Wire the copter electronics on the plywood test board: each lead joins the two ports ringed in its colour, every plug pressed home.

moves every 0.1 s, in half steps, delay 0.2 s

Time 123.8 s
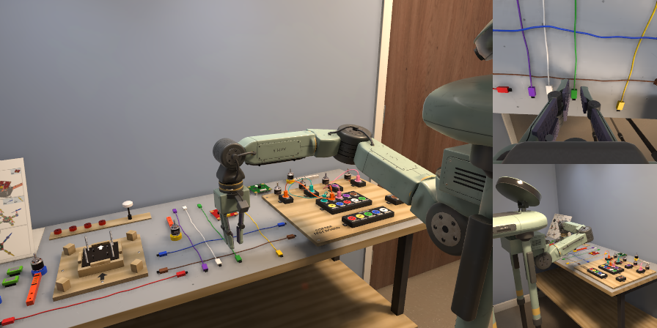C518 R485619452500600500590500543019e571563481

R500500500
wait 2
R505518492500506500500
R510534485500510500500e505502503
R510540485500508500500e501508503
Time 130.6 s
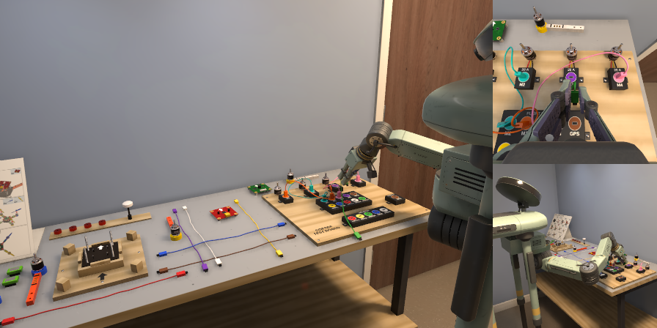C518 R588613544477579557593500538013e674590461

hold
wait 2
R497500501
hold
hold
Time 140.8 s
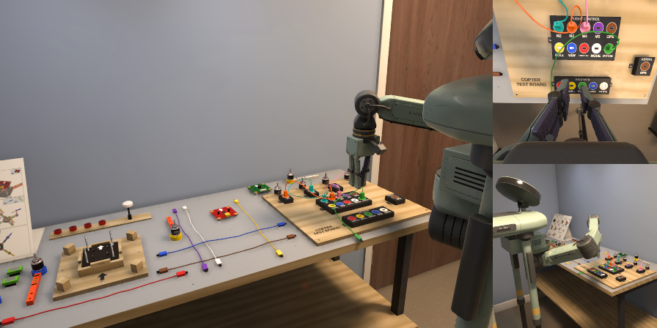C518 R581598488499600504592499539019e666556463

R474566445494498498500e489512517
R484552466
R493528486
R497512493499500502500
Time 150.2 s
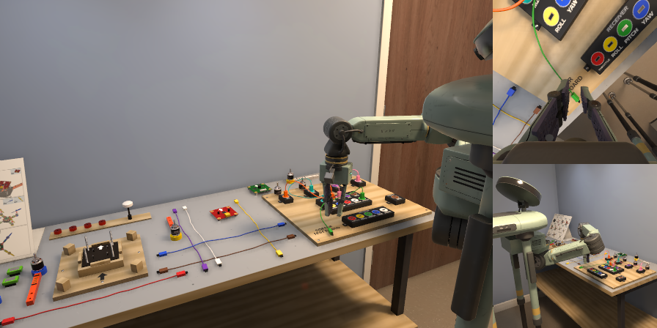C518 R561615481500600499587500451020e652559475

R500500500
hold
hold
hold
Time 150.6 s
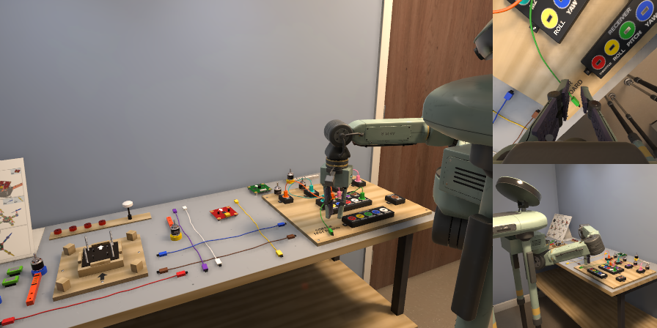C518 R562616481500600500587500451020e652559474

hold
hold
R493502493500480500500
R487502487500456500500
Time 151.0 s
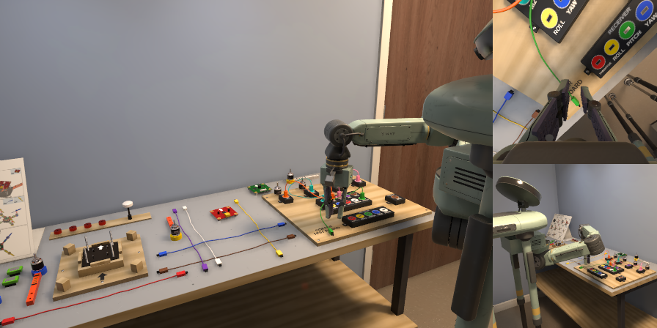C518 R562616481500600500587500451020e652559474

R481504481500438500500
R481504478500430500500
R481504478500432500500
R484504485500444500500
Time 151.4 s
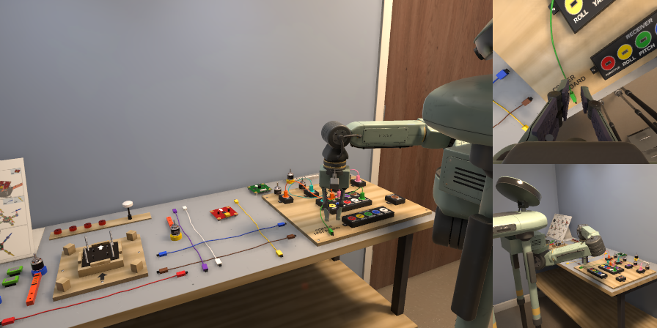C518 R558617477500600500599500488020e649563478

R489514491500468500500
R496526495
R501532498500498500500
R500530500
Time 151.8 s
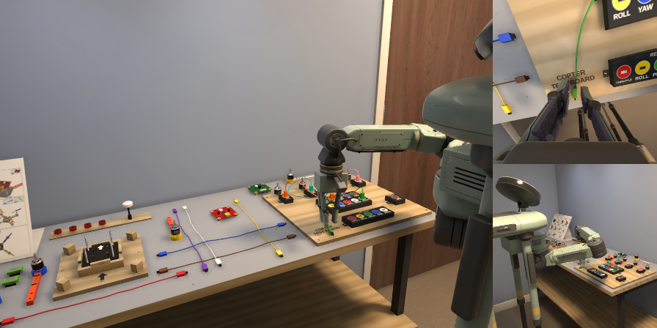C518 R556619475500600500599500515020e646566480

R500522500
R500514500500500500488
hold
hold
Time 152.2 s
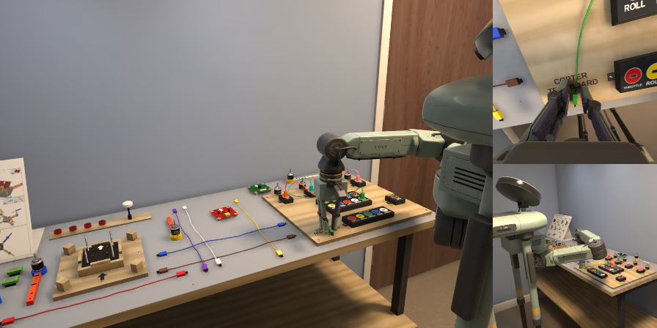C518 R556624475500600500599500515020e646569480

hold
hold
hold
hold
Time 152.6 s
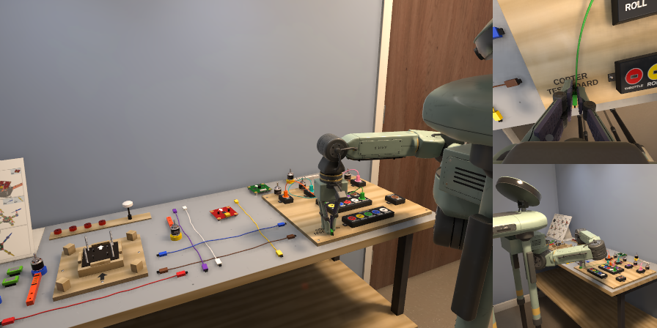C518 R556624475500600500599500515008e646569480

hold
R500482500
R502460501502500501500
R512432510506498502500
R528412523512496503500
R557408544526492505500
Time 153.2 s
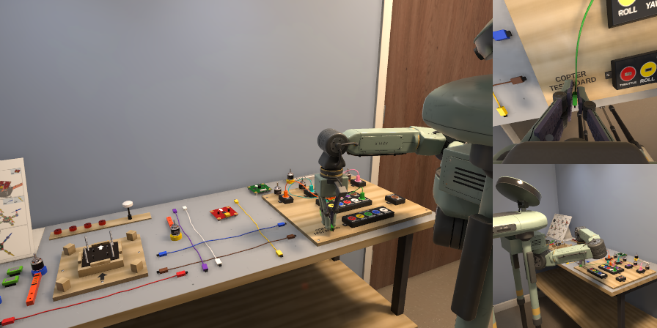C518 R557617476499600502599500516008e647565479

R586414566538486508500
R608440583547482512500
R617468591549482513500
R621498593549484513500
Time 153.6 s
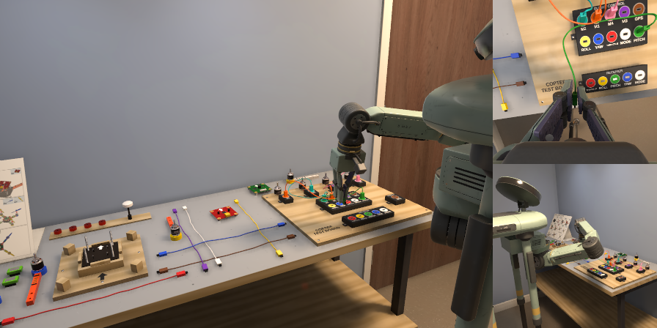C518 R576599490490595529596502526008e665563466

R615520587547484512500
R594546568537488510500
R568564549526492507500
R541564532515496503500
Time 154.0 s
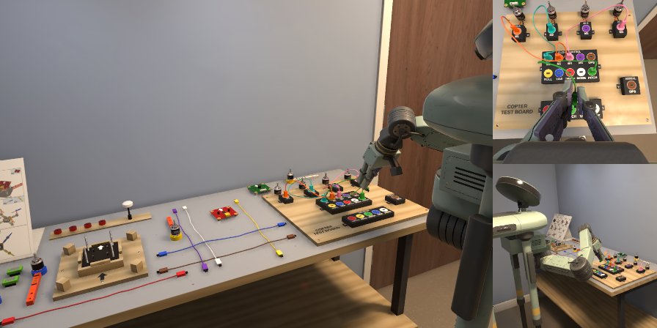C518 R596603505480583552593501535008e686586444

R524550518509498501500
R509528508
hold
hold
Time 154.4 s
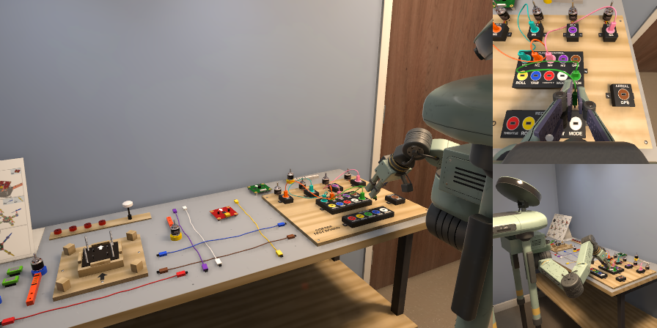C518 R602613510477579557593500538008e690598434

hold
R499524502
R499546502
R500548500
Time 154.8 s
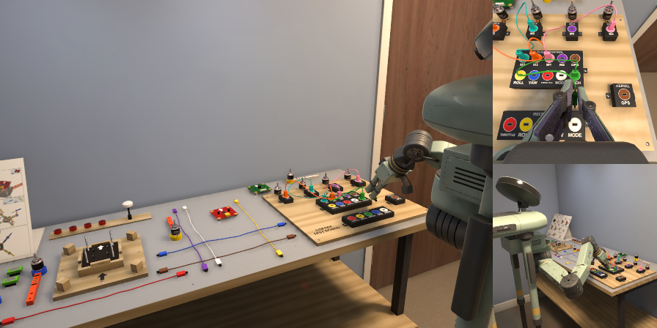C518 R602615510477579557593500537008e690598434

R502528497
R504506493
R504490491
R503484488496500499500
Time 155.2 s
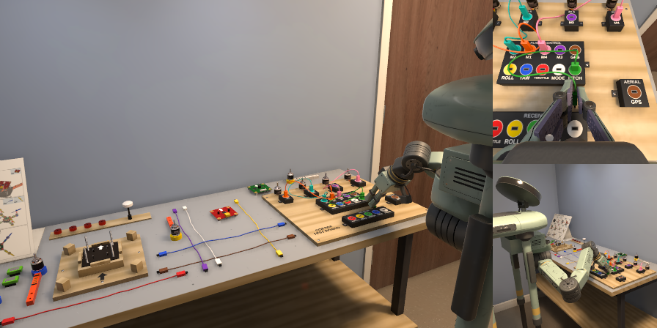C518 R602621509477579557593500537008e690602432

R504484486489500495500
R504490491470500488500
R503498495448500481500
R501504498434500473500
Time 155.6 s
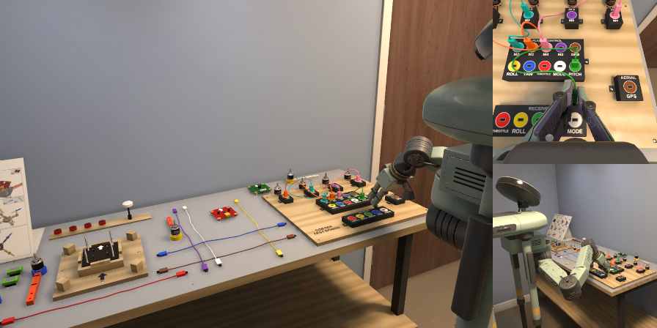C518 R603618507482587545593500537007e690596435

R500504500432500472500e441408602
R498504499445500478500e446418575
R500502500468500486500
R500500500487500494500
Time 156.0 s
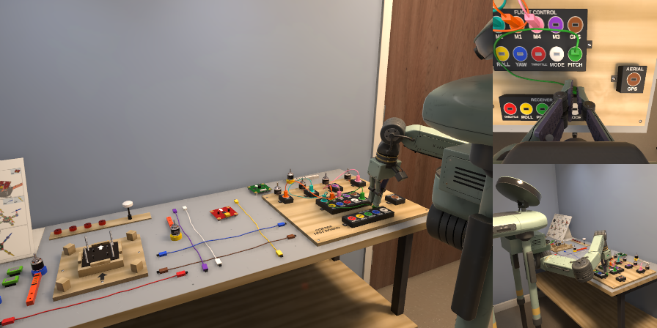C518 R603619507496600508593501538006e679577454

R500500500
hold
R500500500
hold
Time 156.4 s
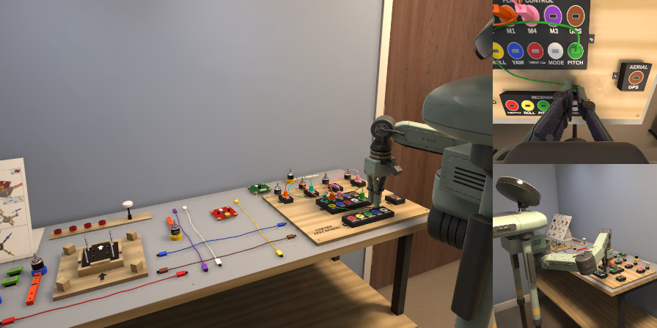C518 R603619506499600502593500537006e677575456

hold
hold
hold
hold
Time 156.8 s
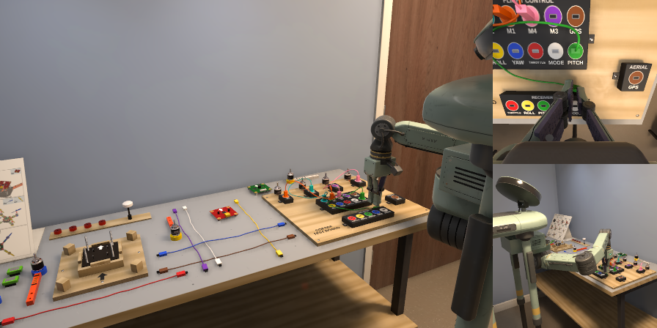C518 R603619507499600502593500537006e677575456

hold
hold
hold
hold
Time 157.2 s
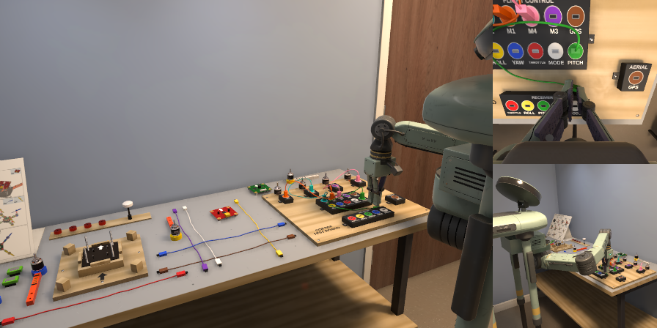C518 R603619507499600502593500537006e677575456

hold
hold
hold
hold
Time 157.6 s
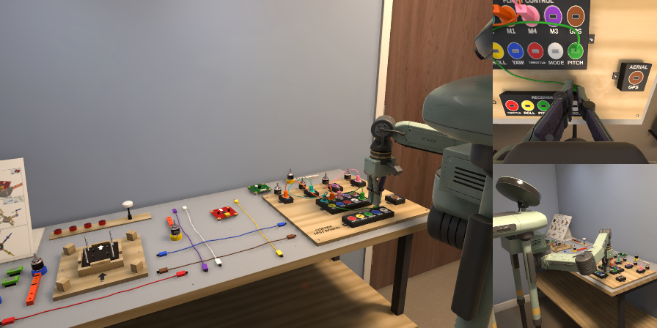C518 R603619507499600502593500537006e677575456

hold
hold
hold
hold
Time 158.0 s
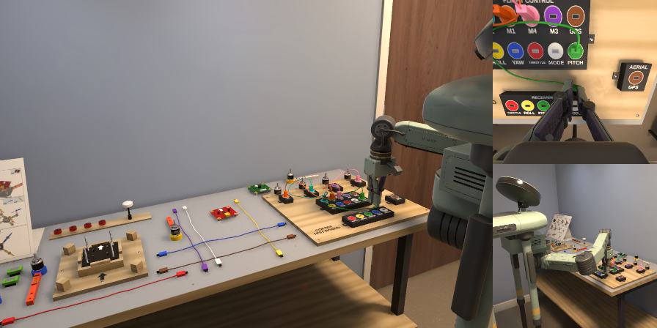C518 R603619507499600502593500537006e677575456

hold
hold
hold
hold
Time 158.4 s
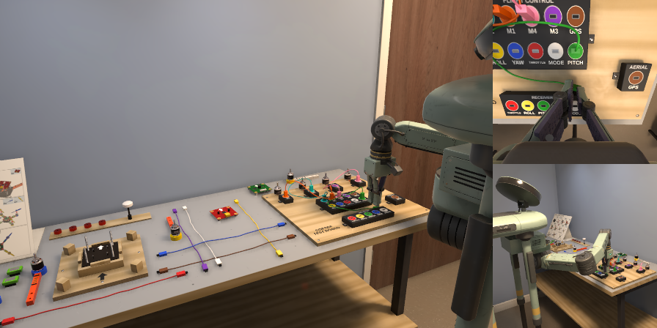C518 R603619507499600502593500537006e677575456

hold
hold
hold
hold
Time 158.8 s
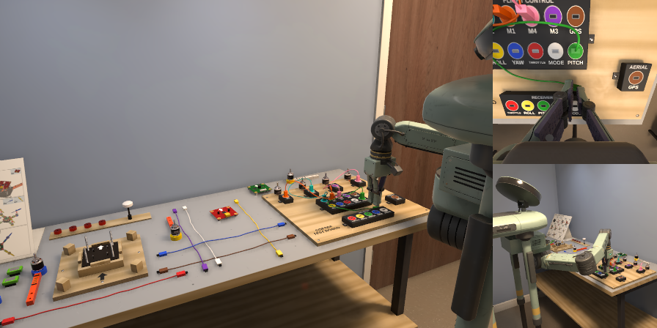C518 R603619507499600502593500537006e677575456

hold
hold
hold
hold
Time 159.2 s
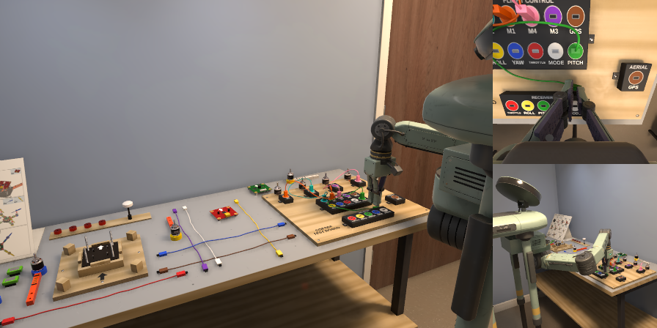C518 R603619507499600502593500537006e677575456

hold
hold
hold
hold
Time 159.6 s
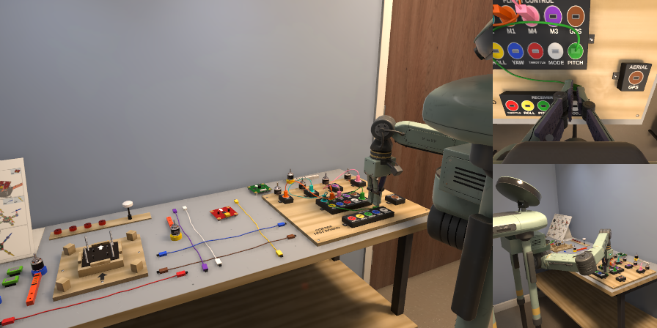C518 R603619507499600502593500537006e677575456

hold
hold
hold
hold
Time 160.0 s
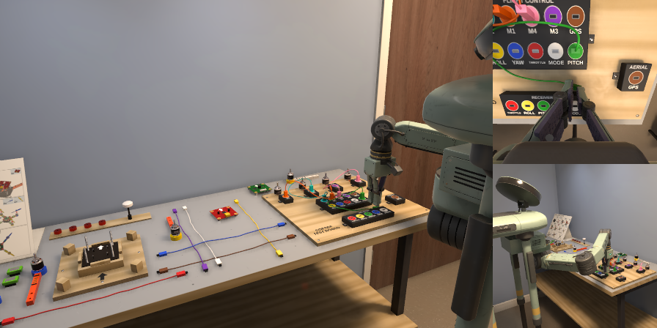C518 R603619507499600502593500537006e677575456

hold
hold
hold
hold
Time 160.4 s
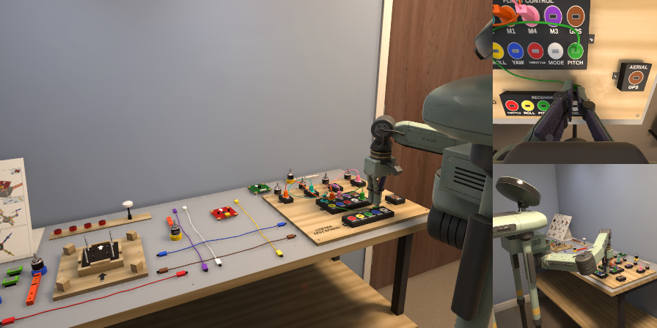C518 R603619507499600502593500537006e677575456

R496500499500524500508
R491500499497550501500
R484500499497574501500
R481500500499588502500
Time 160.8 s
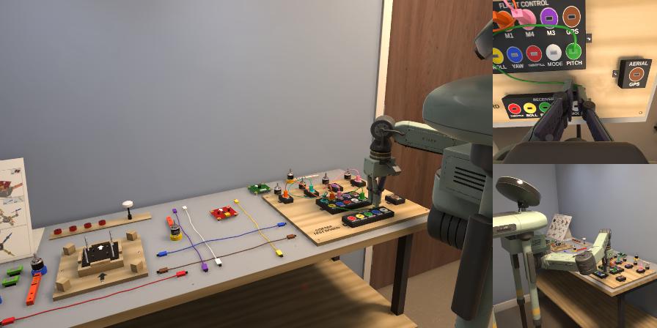C518 R602619506499600502598500521011e677574457

R481500500499596502500
R482502498497598501500
R482502498497598501500
R481500500500598500500
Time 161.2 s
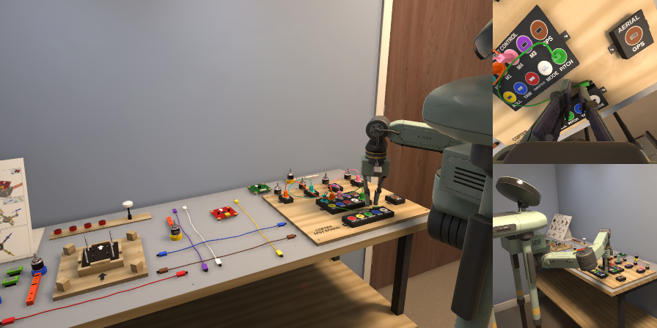C518 R598619506500600501586501449014e675569458

R483500501500596500500
R482504498499592502500
R487512498499568502500
R491522499500542500500
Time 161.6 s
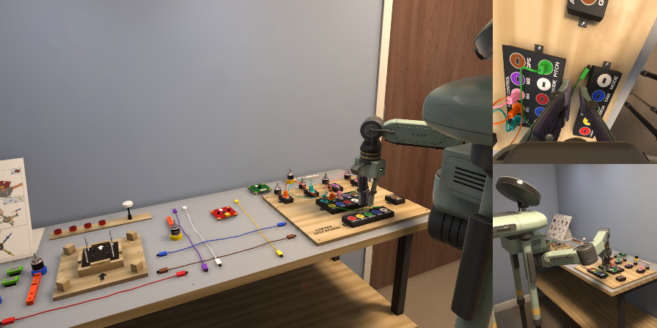C518 R594620506500600500544500410014e672564460

R497526501500518500500
R500524500
R501514498
R500504500500500500486
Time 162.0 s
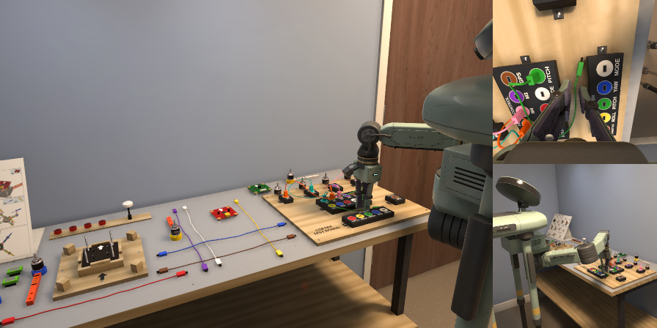C518 R593624506500600500526500403014e672564460

R500500500
hold
hold
hold
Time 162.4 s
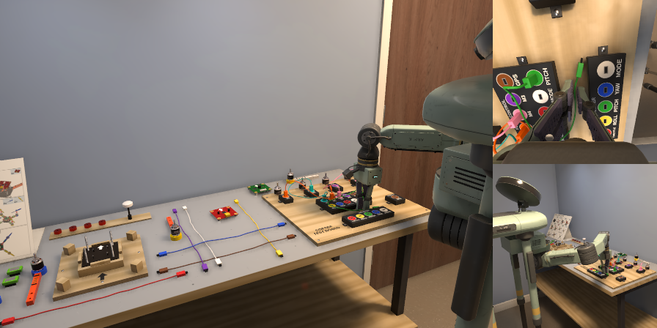C518 R593625506500600500526500403002e672565460

hold
R500490500
R500480500
R497466501500502500500
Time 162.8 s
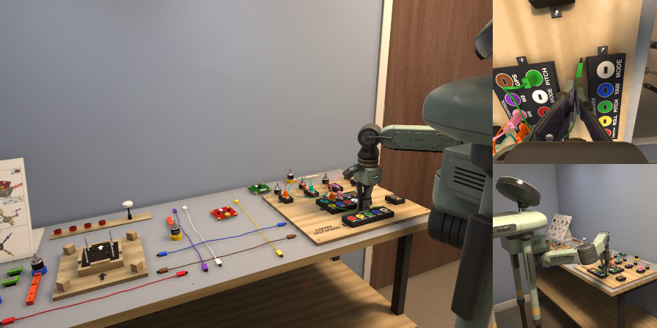C518 R593624506500600500526500403000e672564460

R492458497500506500500
R475462491500518500500
R456476483498532499500
R438488478498544499500
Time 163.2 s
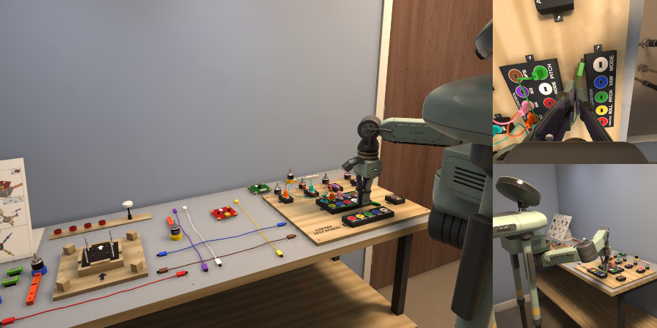C518 R591617505500600500520500402000e670560460

R425496475500554500500
R423500471500562500500e454486534
R425502468500568500500e454500537
R430502464499578502500e457502534
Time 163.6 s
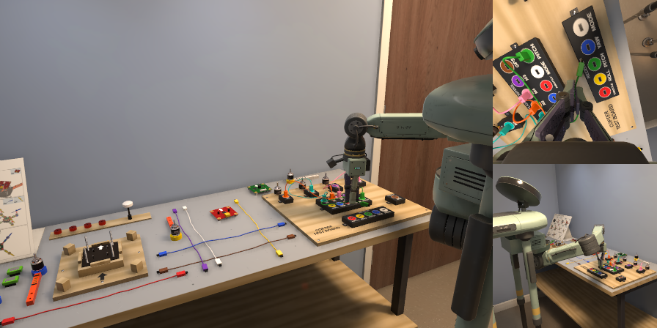C518 R577615500501600500484500401000e661555466

R435502460502586501500e459502530
R437502457502594501500e457502529
R439506458500592500500e457506529
R449510464499580502500e461502523
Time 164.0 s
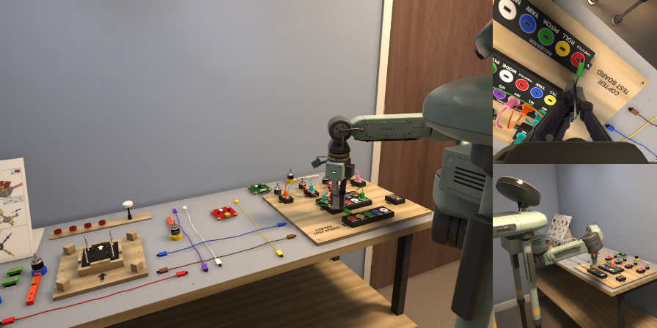C518 R563616492501600501432501427000e652555473

R461520472499562502500
R479530484499538502500
R492536495
R500532500500504500500
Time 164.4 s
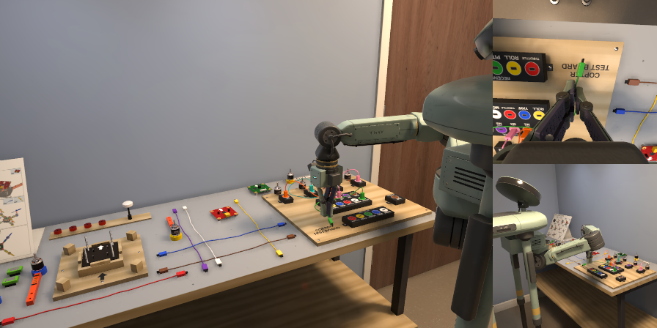C518 R555620486500600500407500464000e645555477

R500522500
R500512500
hold
hold
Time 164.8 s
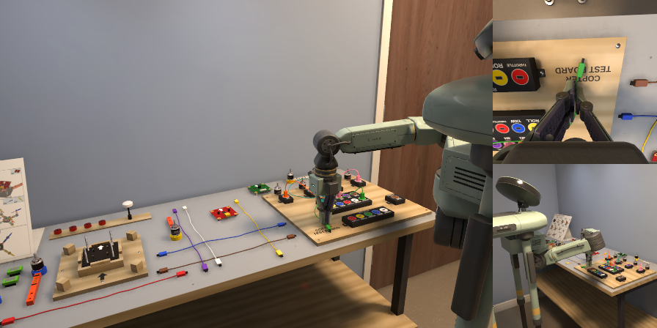C518 R555625486500600500406500466000e644557478

hold
hold
hold
R500500500500500500520
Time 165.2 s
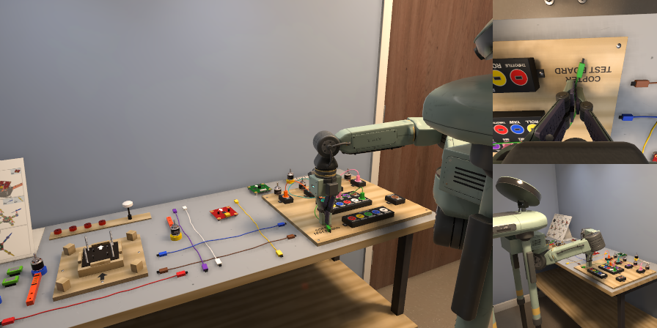C518 R555625486500600500406500466000e645557478

hold
hold
hold
hold
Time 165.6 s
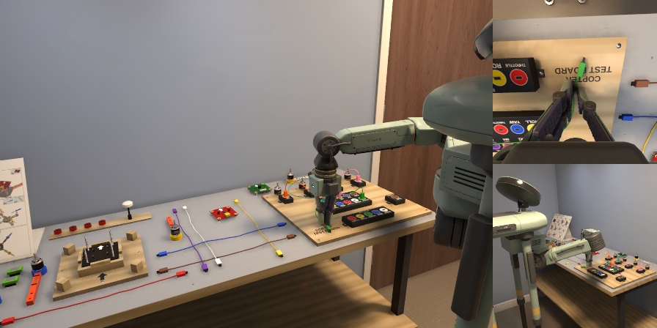C518 R555625486500600500406500466020e645557478

hold
R500492500
R500478500
R500460500
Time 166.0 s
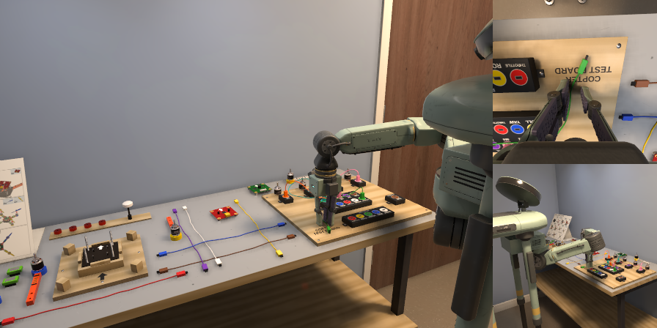C518 R555624486500600500406500466021e645557478

R500442500e500500500
R500446500e501514506
R500472500e498516506
hold
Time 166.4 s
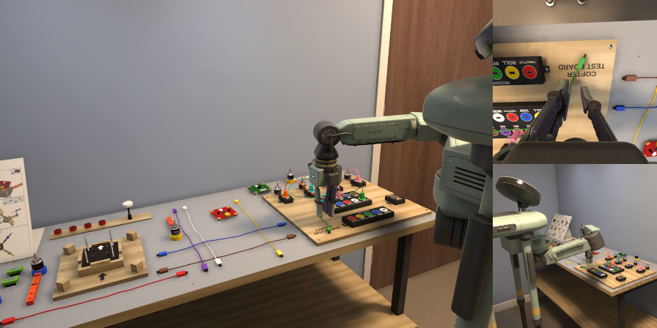C518 R555614486500600500406500466021e645556477

hold
hold
B500502500
B500508500
B501517500
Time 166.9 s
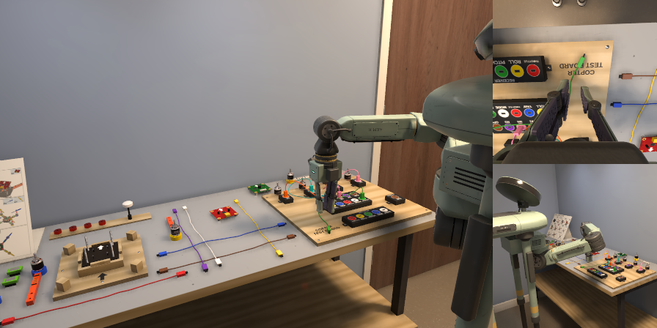C518 R555614486500600500406500466021e644557478

B501526500
B501533500
B501538500
B501538500
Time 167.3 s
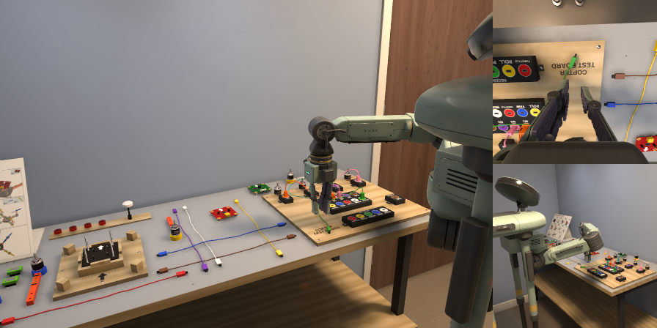C518 R548614484500600500406500466021e636557474

B501538500
B501534500
B501528500
B501520500
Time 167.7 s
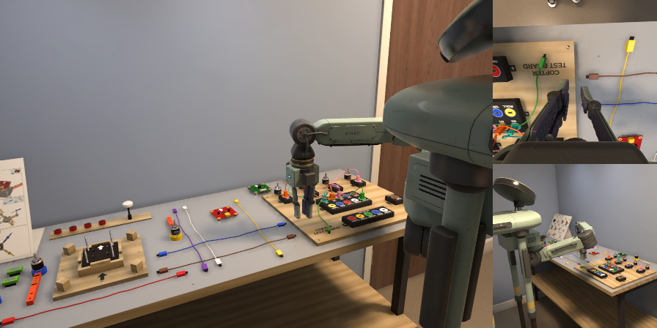C518 R533614478500600500406500466021e621557469

B500511500
hold
hold
hold
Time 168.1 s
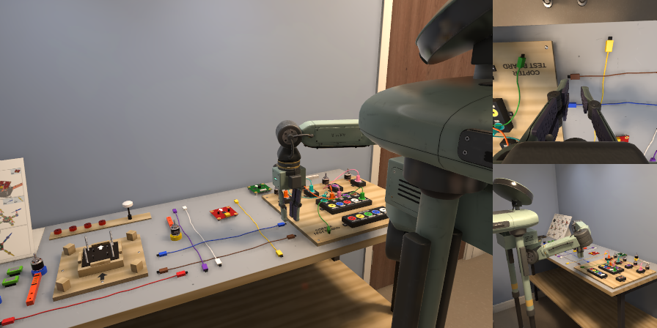C518 R526614475500600500406500466021e616557467

hold
hold
hold
R506496502500484500500
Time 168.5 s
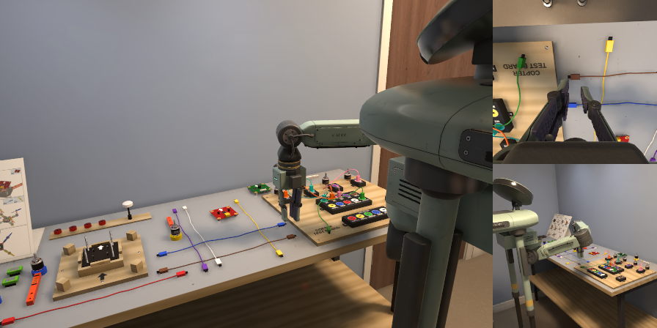C518 R526614475500600500406500466021e616557467

R513492502500466500500
R524484504500440500500
R532480506500418500500
R538476508500404500500
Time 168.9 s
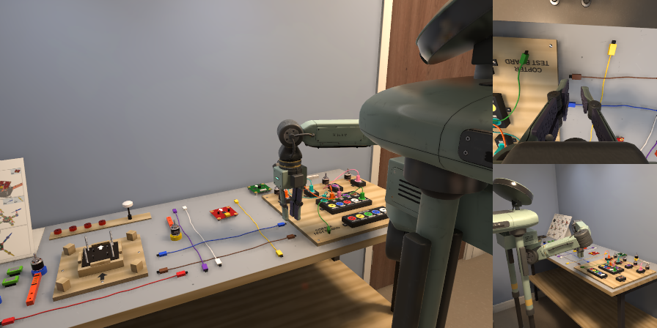C518 R528612475500600500413500451021e618559466

R541474507500396500500e530514486
R541474507500396500500e529498481
R541474507500396500500e529480474
R541474507501396498500e531484475
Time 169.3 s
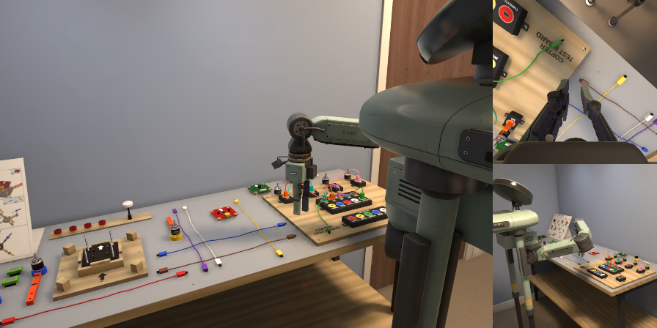C518 R536607477500600500464500407021e625562464

R541474507501394498500e529484474
R541474507498396499500e527484473
R541476507498396499500e529490474
R538490508500398500500e528494475
